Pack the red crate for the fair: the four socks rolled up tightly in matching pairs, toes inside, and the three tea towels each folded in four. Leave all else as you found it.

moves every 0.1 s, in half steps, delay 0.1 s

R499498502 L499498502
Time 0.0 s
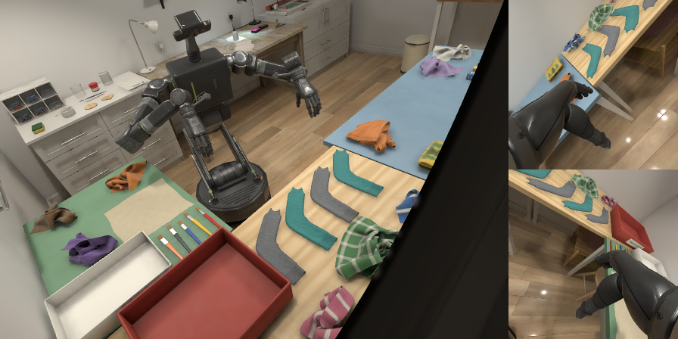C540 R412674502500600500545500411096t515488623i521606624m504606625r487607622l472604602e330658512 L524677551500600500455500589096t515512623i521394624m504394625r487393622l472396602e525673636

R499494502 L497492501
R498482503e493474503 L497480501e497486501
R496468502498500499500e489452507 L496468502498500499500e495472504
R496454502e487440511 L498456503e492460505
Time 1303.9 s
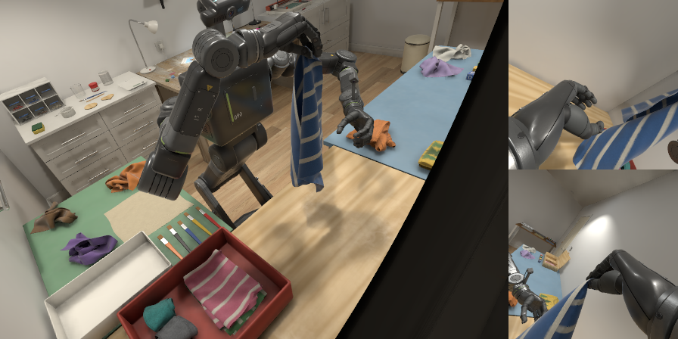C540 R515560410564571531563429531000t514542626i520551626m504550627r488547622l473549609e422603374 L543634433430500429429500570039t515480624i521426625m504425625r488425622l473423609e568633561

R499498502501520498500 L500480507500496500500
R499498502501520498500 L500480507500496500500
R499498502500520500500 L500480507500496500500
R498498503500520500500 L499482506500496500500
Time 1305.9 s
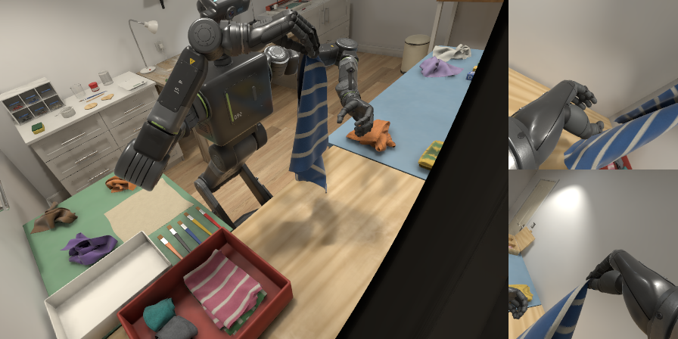C540 R516559410571570501570429501000t514542626i520551626m504550627r488547622l473549609e415594374 L544626435435500424424500565039t515480624i521426625m504425625r488425622l473423609e570623563

hold
hold
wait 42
L494496494r500503500l500502500
L492494486500502500500t500495500i500502500m500501500r500505500l500505500
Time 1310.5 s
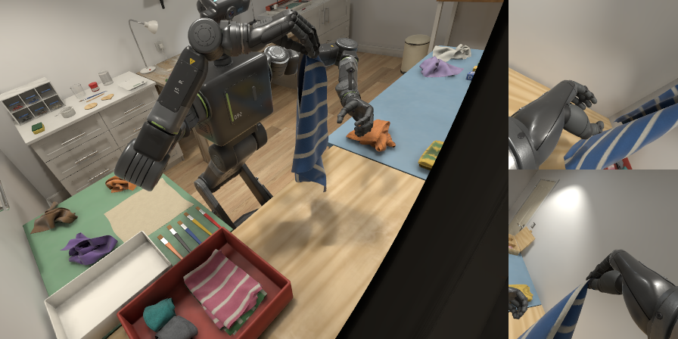C540 R516559410571570501570429501000t514542626i520551626m504550627r488547622l473549609e415594374 L544626435435500424424500565039t515480624i521426625m504425625r488425622l473423609e570623563

L487494478t500499500m500502500r500502500l500501500
L484494472500504500500t500496500i500505500m500505500r500505500l500504500
L481492470t500497500r500503500l500504500
L479490469500504500500i500504500m500505500e516482458
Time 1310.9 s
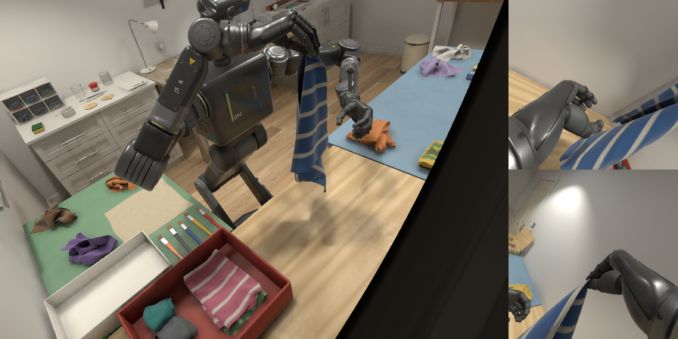C540 R516559410571570501570429501000t514542626i520551626m504550627r488547622l473549609e415594374 L542625431433500426426500567035t515478624i521428625m504428625r488429622l473426610e572622558

Re493496500 L477492468t500499500i500501500m499500500
L477492468500504500500t500493499i500504500m500502500
L476494469t499500500i500501500m500500501e511484458
L475496471501504498500t500493498i500504499m500503499e510482457
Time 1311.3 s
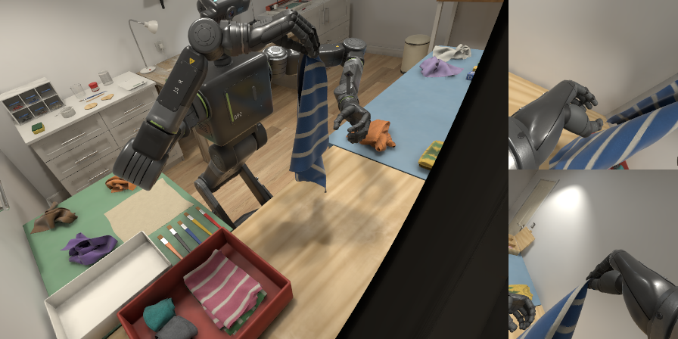C540 R516559410572570501570428501000t514542626i520551626m504550627r488547622l473549609e414593375 L538624424431499427427500569028t515474624i521432625m504431625r488432622l473430610e575620549

L474496473t500502501i500499500m500501500e508488460
L473496475500502500500e506492459
L471498475e504496458
L472498474
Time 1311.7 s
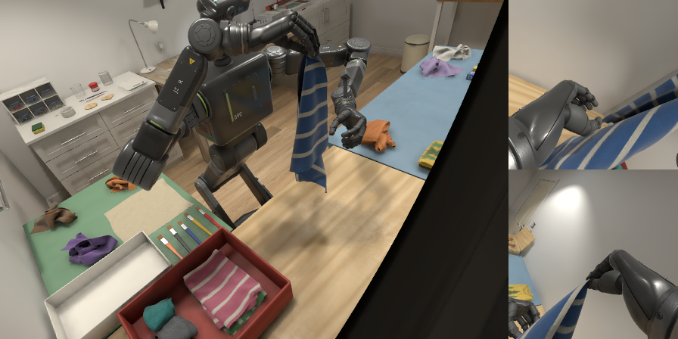C540 R516560410571570501570429501000t514542626i520551626m504550627r488547622l473549609e414594375 L532624418430500429429500570025t515473624i521433625m504433625r488432622l473430610e577617540

L471498475
L471498475
L472498476
L475498480
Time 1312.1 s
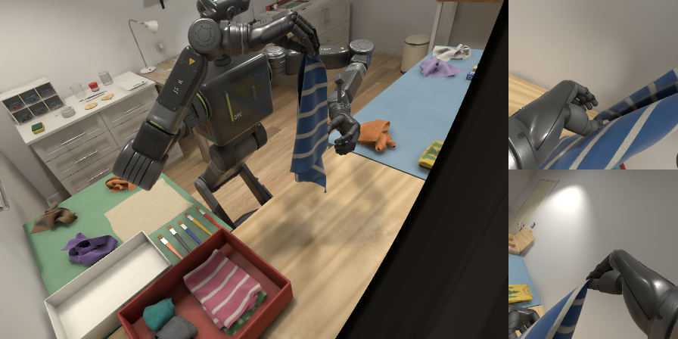C540 R516559410571570501570429501000t514542626i520551626m504550627r488547622l473549609e414594375 L526624412429500429429500571026t515474625i521433625m504433625r488432622l473430610e577616531

R499498502 L480498486
L487498490t500497500i500502500m500503500r500503500l500503500
L492498498t500496499i500501500m500501500r500506500l500505500
L493498503t501490498i500504499m500502499l500505500
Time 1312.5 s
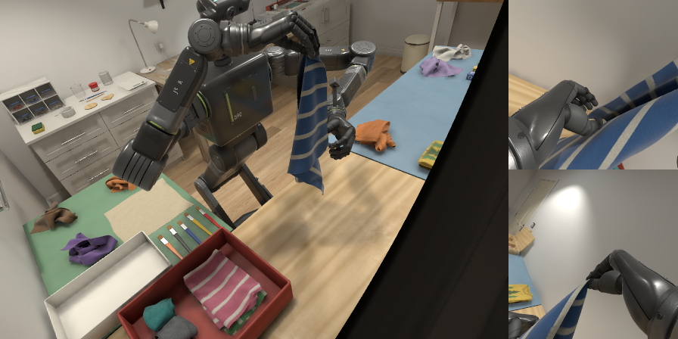C540 R516559409571570501570429501000t514542626i520551626m504550627r488547622l473549609e414594375 L523624408430500429429500570026t515474625i521433625m504433625r488432622l473431610e577616525

Lt500496500i500504500m500504500
L497498505t500498500m500505500r500504500l500504500
L497498505t499499501i500503501r500505500l500506500
L497498505t499497500i500504500m500505500r500505500
